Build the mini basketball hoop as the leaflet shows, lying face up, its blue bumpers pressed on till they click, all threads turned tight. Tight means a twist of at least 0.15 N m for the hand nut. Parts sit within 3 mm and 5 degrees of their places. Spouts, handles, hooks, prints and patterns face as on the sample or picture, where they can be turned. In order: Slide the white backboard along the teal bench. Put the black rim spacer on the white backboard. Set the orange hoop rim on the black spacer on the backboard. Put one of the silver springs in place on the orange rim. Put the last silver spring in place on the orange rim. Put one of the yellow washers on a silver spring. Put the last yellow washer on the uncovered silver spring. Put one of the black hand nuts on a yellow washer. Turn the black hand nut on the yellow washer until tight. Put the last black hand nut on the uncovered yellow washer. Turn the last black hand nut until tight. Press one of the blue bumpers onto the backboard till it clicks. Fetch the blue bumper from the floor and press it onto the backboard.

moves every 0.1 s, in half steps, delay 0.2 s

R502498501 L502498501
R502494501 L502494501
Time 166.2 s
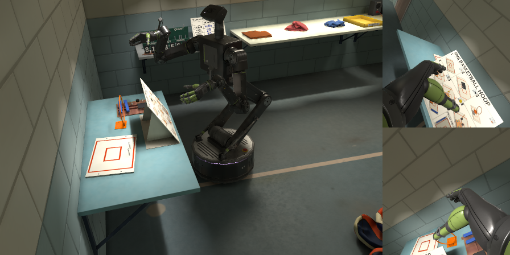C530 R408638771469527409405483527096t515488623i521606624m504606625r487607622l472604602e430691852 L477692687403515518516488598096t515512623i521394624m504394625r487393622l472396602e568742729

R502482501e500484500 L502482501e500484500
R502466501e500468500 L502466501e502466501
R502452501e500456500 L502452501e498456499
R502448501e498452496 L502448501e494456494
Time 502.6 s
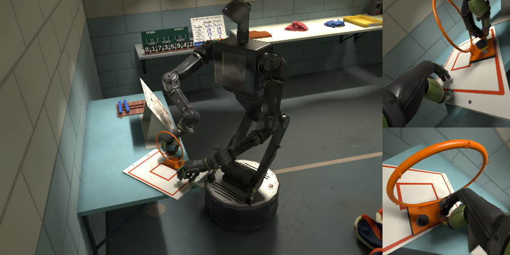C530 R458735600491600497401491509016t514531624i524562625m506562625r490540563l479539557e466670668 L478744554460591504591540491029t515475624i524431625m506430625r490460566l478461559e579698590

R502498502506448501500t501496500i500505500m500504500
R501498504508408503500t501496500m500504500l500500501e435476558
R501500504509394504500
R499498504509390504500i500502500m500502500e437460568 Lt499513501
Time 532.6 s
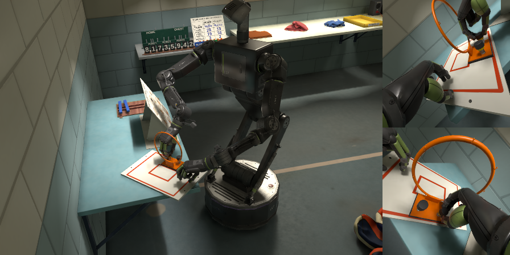C530 R456735599491600496412491454015t513533624i524563625m506562625r490540563l479539557e456673684 L478744554460591504591541491030t515475624i524431625m506430625r490460566l478461559e579697590

R498496500492606499500t506524490i498488496m500488495r500500497l500500498
R498496500494570499500t508525490r500500497l500500498
R500496500498528500500l500500498
Rt511524491r500501498l500501498
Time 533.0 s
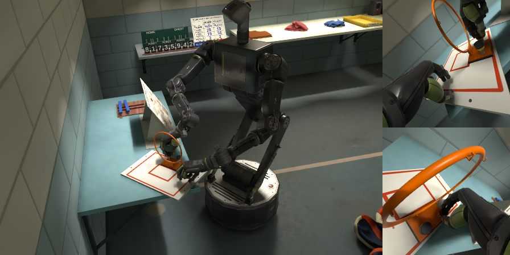C530 R456735599491600497402492520014t510534623i524563625m506562625r490540560l479540554e467676671 L478744554460591504591541491029t515475624i524431625m506430625r490460566l478461559e579698590

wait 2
Rt512524491i497488496r499501499l500501499
R498496500498502500500t507514496i498493498m500494497r500501499
R498496500498506500500t501501500i500499500m500499500r500499500l500499500
R498496500500486500500t500498500i500502500m500502500r500499501l500499501
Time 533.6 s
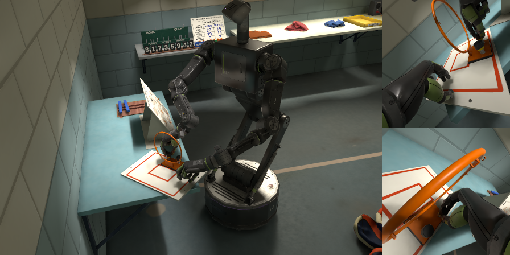C530 R456735599491600497404492525013t510534623i525563625m506561625r490541557l478541552e470676668 L478744554460591504591541491029t515475624i524431625m506430625r490460566l478461559e579698590

R500496502506440503500t500497500i500504500m500504500e453486538 Lt500515501
R502498502509406504500t502494500i500506500m500506500r500500502l500500502
R501500504511392504500t504493500i499505500m500506500r500500504
R501500504509390504500t504495500i499502500m500503500l501498503e432468575
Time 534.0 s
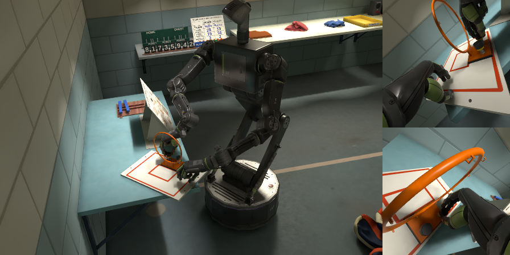C530 R456735599491599496401491508019t509531624i525565625m506564625r490541558l478540552e466675672 L478744554459591504591541491029t515475624i524431625m506430625r490460566l478461559e579698590

R499500504510390502500t503498501l501498503 Lt500514501
R500500502510390502500t502500501r500500502l501498503e452458563
R502500502509392504500r500500502l500500502
R500498500508408503500t501506500i500495500m500495500r500500504l500501503
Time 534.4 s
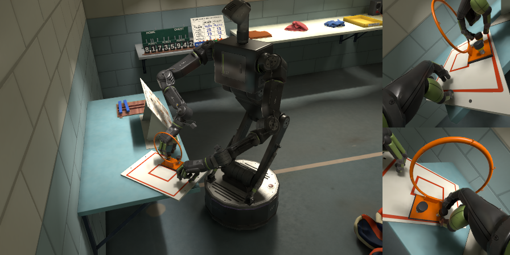C530 R455735599490599497426491433029t513525624i524569625m506569625r490541561l479539555e452669687 L478744554460591504591541491030t515476624i524431625m506430625r490460566l478461559e579698590

R498498500504448501500
R500498500500482500500t501506500i500495500m500495500 Lt501512502
R502500500500494498500t500504500i499500500m500498500
R502500500498514498500t500504500m500501500
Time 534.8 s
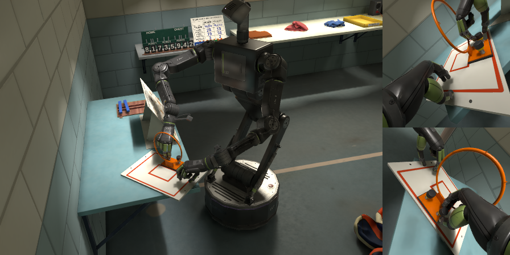C530 R455734599490599496481495402021t515530624i524566626m506565625r490540565l478539559e447660694 L478744554460591504591541491031t515476624i524431625m506430625r490460566l478461559e579698590

R502500500494558497500t500503499i499497499m500498499e515548497
R502500500492594497500t501513496i499491498m500493497r500500498l500500499 Lt500512501
R500498498491610496500t503521492i499486496m499487495r500500497l501500497
R500498498488612498500t504525489i498485495m499486494e550542436
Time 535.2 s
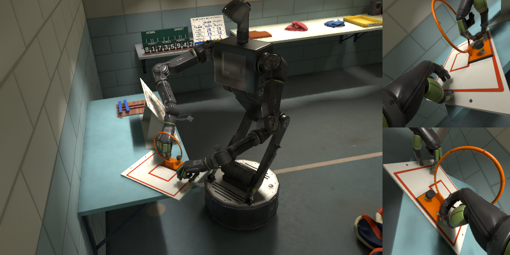C530 R455735599491599497465493407019t514531625i523566626m506565626r490540566l478539559e448664694 L478744554460591504591540491030t515476624i524431625m506430625r490460566l478461559e579698590

R500496500490612498500t506525490i498487496r500500497 Lt500512502
R500496502490612498500t509525490r500500497l501500498e567524421
R498496500491612496500t510524491m500486495l500500498 Lt499512502
R498496500492596497500t511525490m500486494r500500497l500500498e570506429
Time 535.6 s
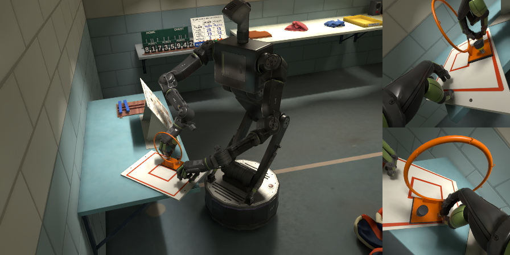C530 R456735599491600496405491471014t510534623i525562625m506563625r490540562l479539556e461676678 L478744554460591504591541491029t516475624i524431625m506430625r490460566l478461559e579698590

R500496502496552499500t514525490l500500498 Lt498512501
Rt515525490r500501497l500501498
Lt498513501
R498496500500500500500t515525490i496487495l500501498 Lt498513501
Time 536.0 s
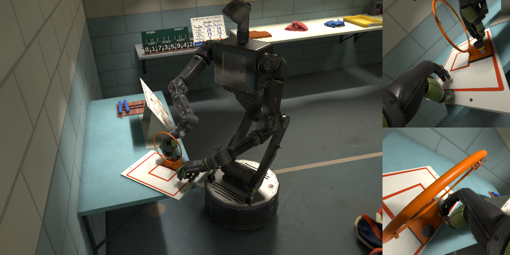C530 R456735599491600497404492525013t508534623i525561625m507562625r491540559l479539554e470677669 L478744554460591504591541491029t516474624i524431625m506430625r490460566l478461559e579698590

Rt516525490r499501498
hold
Rt510516495i498492497m499493497r500501500
R500494500t501503500i500498500m500499500r501500501l500500501
